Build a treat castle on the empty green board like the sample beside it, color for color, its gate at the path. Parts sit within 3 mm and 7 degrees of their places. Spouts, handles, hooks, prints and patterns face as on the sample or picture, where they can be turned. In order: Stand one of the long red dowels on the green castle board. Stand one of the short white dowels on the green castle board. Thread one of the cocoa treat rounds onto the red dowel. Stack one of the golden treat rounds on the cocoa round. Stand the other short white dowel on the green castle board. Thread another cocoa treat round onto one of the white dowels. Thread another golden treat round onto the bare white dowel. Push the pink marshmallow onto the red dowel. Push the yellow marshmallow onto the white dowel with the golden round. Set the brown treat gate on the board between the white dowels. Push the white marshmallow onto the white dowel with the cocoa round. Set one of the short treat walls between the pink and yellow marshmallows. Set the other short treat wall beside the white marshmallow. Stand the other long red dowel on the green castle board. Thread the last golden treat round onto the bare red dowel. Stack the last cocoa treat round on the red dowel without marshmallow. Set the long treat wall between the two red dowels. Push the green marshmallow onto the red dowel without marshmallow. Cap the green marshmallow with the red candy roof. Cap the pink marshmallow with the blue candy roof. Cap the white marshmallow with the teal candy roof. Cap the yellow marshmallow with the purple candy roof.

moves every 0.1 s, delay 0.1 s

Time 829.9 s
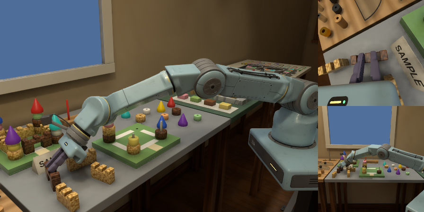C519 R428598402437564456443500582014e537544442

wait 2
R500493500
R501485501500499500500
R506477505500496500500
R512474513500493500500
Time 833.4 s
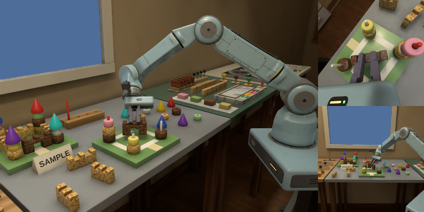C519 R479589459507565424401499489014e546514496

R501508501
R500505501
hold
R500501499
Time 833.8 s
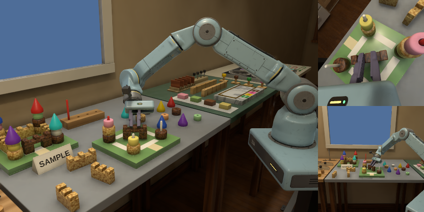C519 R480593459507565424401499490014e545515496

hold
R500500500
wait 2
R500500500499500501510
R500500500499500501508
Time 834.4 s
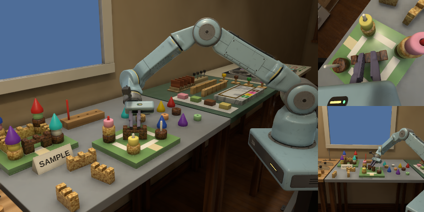C519 R480593459506565424401498490017e545515496

R500500500500500500500
hold
R499499500
R498498500
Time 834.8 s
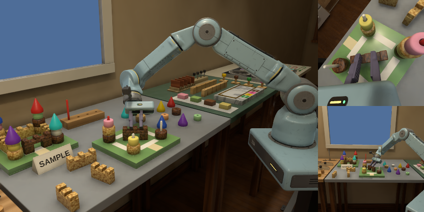C519 R480592459506565424401498490022e545515496

R498496500500501500500
R499491500
R499487500502505500500
R499487501505511500500
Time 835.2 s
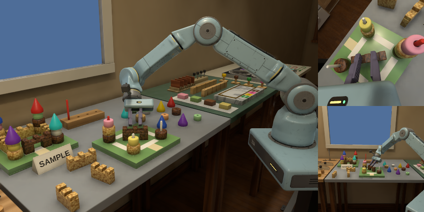C519 R479589459503565425400498494022e546512495

R500490501506515499511
R499494502506516499500
R499497501507516499500e513481490
R499499502507517499500
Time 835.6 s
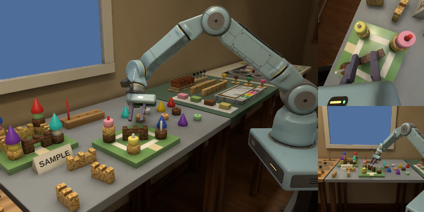C519 R478586459490571431401499513033e551505492

R500499502506517498500
R500500502506517498500
R500501503507517498500
R500501503506517497500
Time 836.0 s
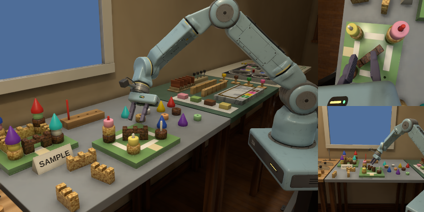C519 R478586460475578442408499539033e556498486

R500501502506517497500
R500501502506517496500
R501501502505517496500
R501501503505517496500
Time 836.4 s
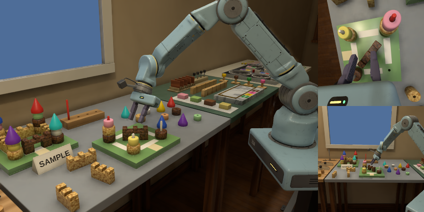C519 R478586461465584459423499563033e560493476

R501501503505516495500
R501501502505516495500
R501502503504517495500
R502501503504517494500
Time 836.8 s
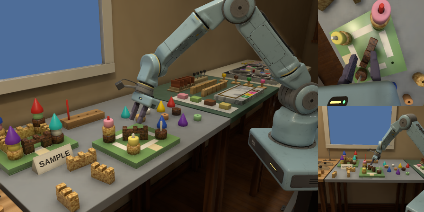C519 R479586462463589472438499579033e562492468

R501501502504517494500
R501501502503517494500
R502501502503517494500
R502501502503517494500
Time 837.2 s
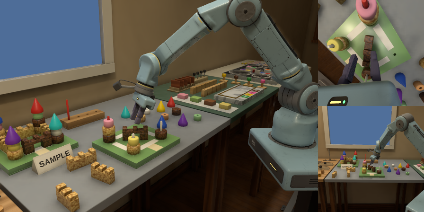C519 R480587464466593487463500593033e563494455

R502502501502517494500
R502503503501516494500
R502505502501513495500
R501505501501509497500
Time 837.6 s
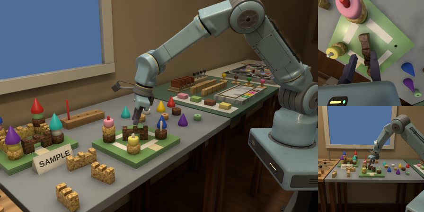C519 R480588464472596495484500599033e563497448

R500504500500505498500
hold
hold
R501500500
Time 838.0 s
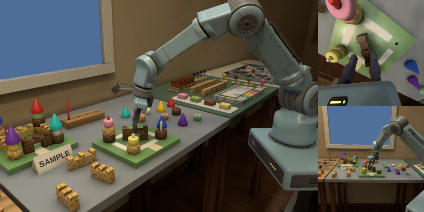C519 R480589464474597497490500600033e562499445

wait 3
R500504499
R500509499500499500500
R500516499
R500520500
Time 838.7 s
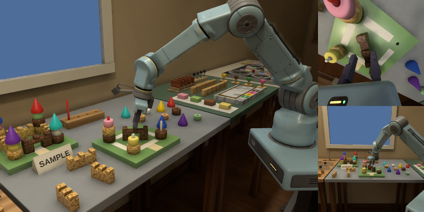C519 R481591464474597497489500599033e561500445

R500516499
R500510498500500500485
R501505498
R500502499
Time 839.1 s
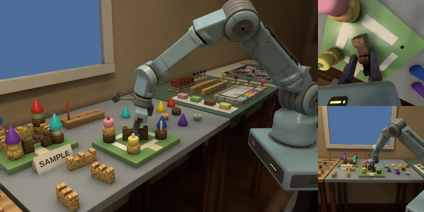C519 R481598463474597497489500599026e558503444

R500500499
hold
R500500500500500500497
hold
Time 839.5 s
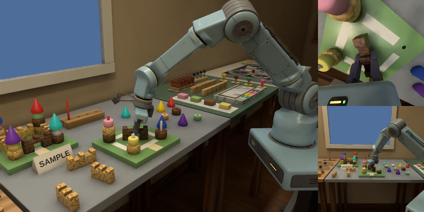C519 R481598463474597497489500599020e558503444

R500499500
R500494500
R501488499500498500500
R503483497500493500500
R505482494501488500500
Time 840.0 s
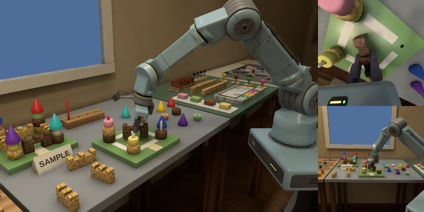C519 R481594463474597496487500599020e559502445

R507483493501485500500
R507487492500484500500
R507491492500483500500
R507493492500483501500
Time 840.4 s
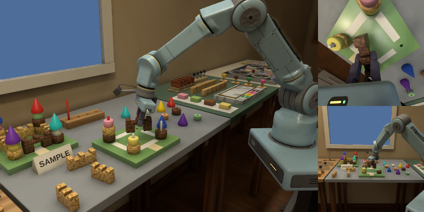C519 R484587459476597491461499592020e564495449

R508493491500483501500
R508493492500483500500
R508494492500483500500
R507495492500483500500
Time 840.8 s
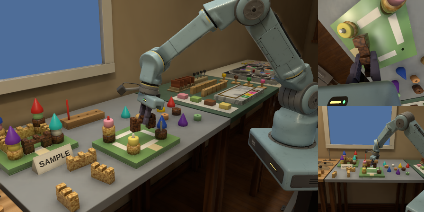C519 R487585456478596486441499581020e566492452

R508496492500484500500
R507498493500485500500
R505500495500490500500
R502501498500495500500
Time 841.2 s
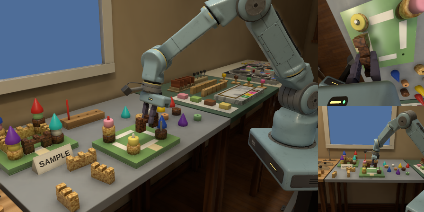C519 R490584453481596481424498565020e568490455

R501501499
R500501500500499500500
hold
R500500500
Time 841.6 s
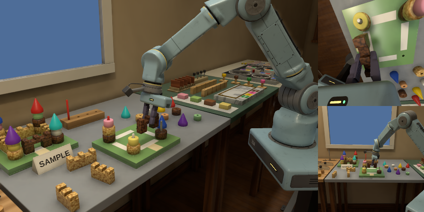C519 R491584452482596481422498563020e568490456

hold
hold
hold
R500506500
R499512499501500499500
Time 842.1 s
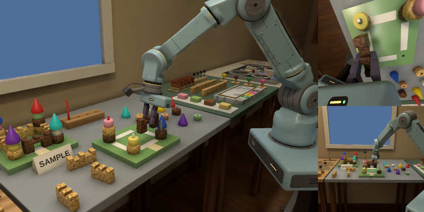C519 R491584452482596481422498563020e567490456

R499516499
R500518499501500499500
R501520501
R500520500
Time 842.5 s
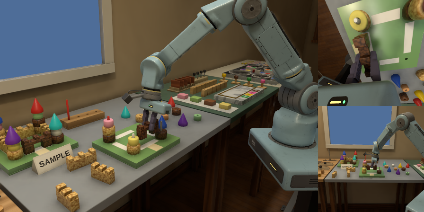C519 R491592452483597482422498563020e564494454

R500515500
R500511500
R500506500
hold
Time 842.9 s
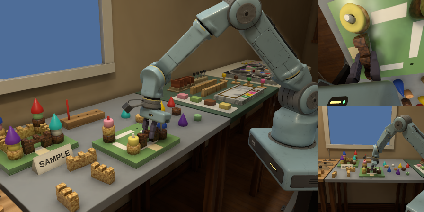C519 R491597452483597482422498563020e561496454

hold
R500501500500500500511
hold
hold
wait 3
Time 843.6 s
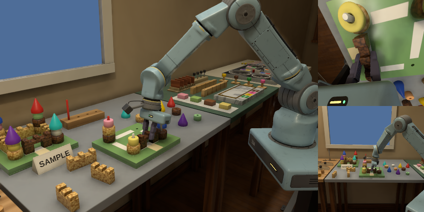C519 R491598452483597482422498563021e561496455

hold
hold
R499499501
R498498502
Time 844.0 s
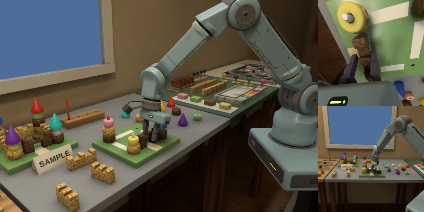C519 R491598452483597482422498563031e561496454

R498495502
R499489501
R500483501
R500479504
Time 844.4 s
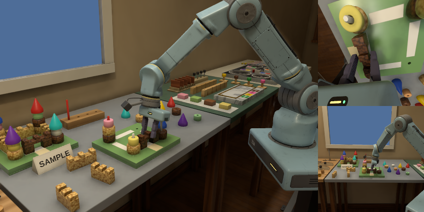C519 R490594453483597482422498563031e563494455

R499480514499499501514
R497485528497498502500
R495491541495498503500
R495498547494498504500
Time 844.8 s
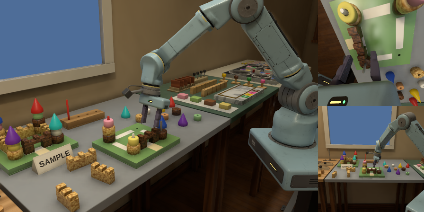C519 R489587464481596478421499561045e564491463

R495501550495498504500
R495502552495498503500
R495503552495498503500
R495504552495498503500
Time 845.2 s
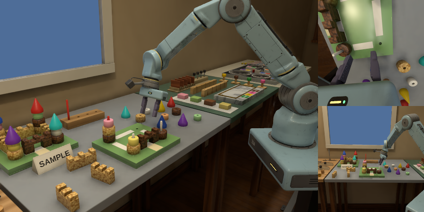C519 R487587484478593471419499559045e562492476

R495503552495498503500e494511542
R495503552496498503500
R495503552497499502500
R495503552497499502500
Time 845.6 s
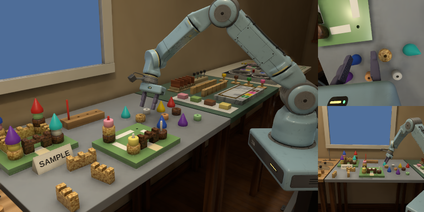C519 R485589509475590464418500557045e558498497

R495504553497499502500
R495504553497499502500
R495505547498499501500
R496506540498499501500
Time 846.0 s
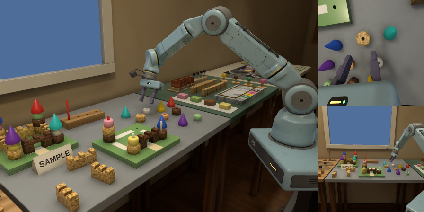C519 R483590529473588460417500555045e557505509

R498506528
R499505515499500501500
R499503506
hold
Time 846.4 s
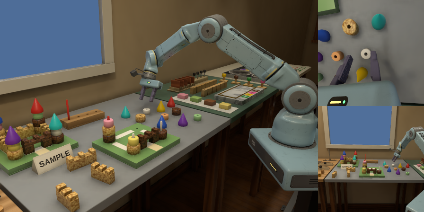C519 R482593540473586458416500554045e555512518

hold
hold
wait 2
R501506500
R501514500
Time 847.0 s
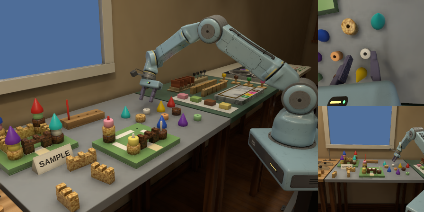C519 R482594540472586458416500555045e555513518

R501524499
R502529499
R503526499
R503517499500500500486
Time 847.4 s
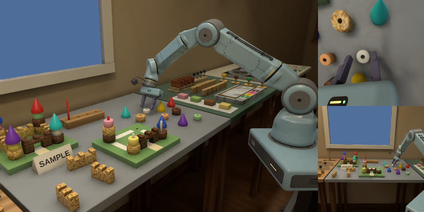C519 R483604540473586458416500555045e553516519

R502508499
R501502499
hold
hold
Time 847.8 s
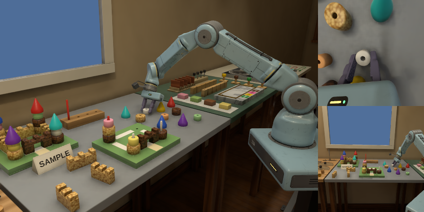C519 R484607539472586458416500555032e552518520

hold
R500494499
R501487497
R504480487
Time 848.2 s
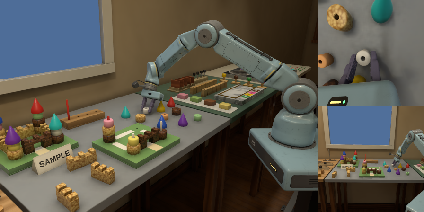C519 R484604539472586458416500555031e553516519

R506477475
R509477463
R511480456
R512483452501501500500
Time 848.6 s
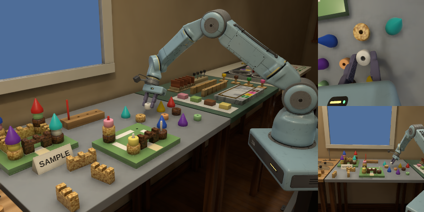C519 R487596527472586458416500555031e556507513

R513484452
R513484451
R513484452
R512485452500500500500
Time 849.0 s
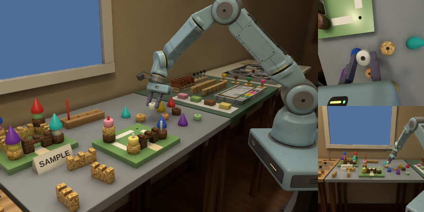C519 R492589506471587459417499556031e563494499

R512485452
R513485452
R512486454
R511490460500501501500
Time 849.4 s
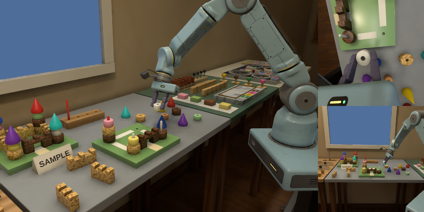C519 R498581482471587459417499556031e572484485

R508494469
R505497481500500500500
R503500489
R501502496
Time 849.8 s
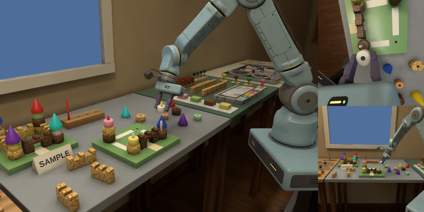C519 R501580473470586459417498556032e576481481

hold
hold
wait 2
R500500496
R500501491
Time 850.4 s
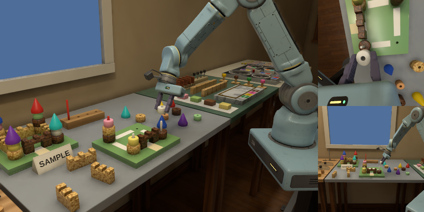C519 R501580472470586459417498556031e576481480

R499505487
R499509485
R499510490
R500508496
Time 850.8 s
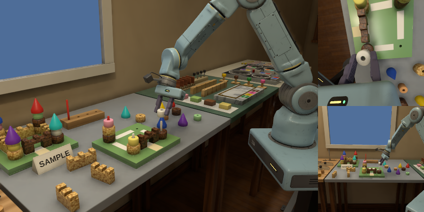C519 R501582467470586459417498556031e575482479

R500507499
R500506500
R500507501
R500508501
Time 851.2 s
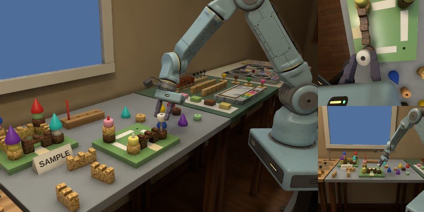C519 R500585466470586459417498556032e573483479

R500509500
R500509500
hold
hold
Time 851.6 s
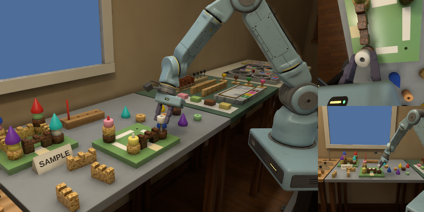C519 R500589466470586459417498556032e570485479

hold
hold
R499500500500500500511
hold
hold
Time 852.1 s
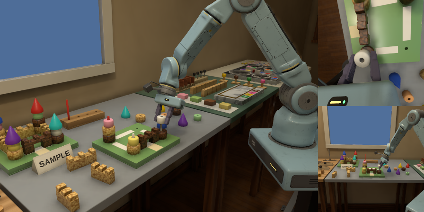C519 R500589466470586459417498556042e570485479

hold
R500499501
R499499502
R498497502
R498492501
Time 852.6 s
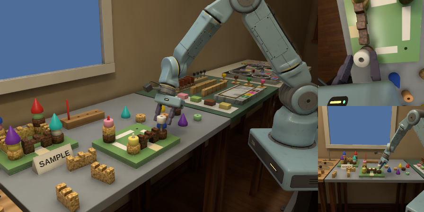C519 R500589467470586459417498556043e570485480

R499487500
R500486499
R501488498500500500473
R504492495
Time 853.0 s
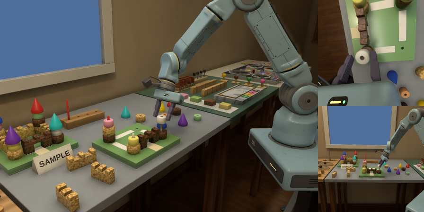C519 R500584467470586459417498556043e573483478

R506497494
R504500495
R501501498
R500506500
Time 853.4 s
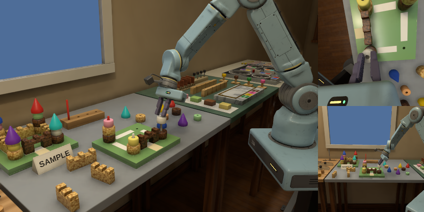C519 R501582465470586459417498556016e575482478

R500511500
R500516500e491506507
R500518500
R500516501
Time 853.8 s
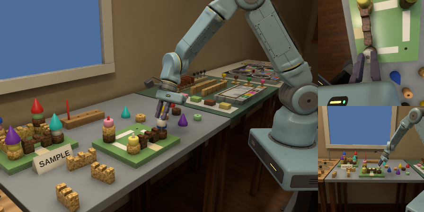C519 R501586464470586459417498556016e573483479

R500513500
hold
R501504501
hold
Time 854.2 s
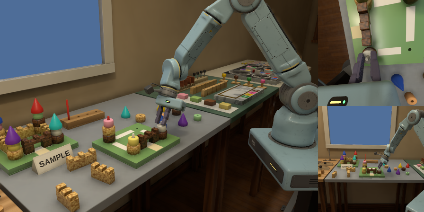C519 R501591464470586459417498556016e570485480

hold
R500496500
R500488500
R499480499
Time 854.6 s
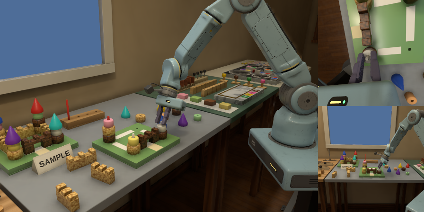C519 R501589464470586459417498556016e570485480

R497478496501498499517
R492483488503494498500
R488489479506490497500
R484498472508487496500
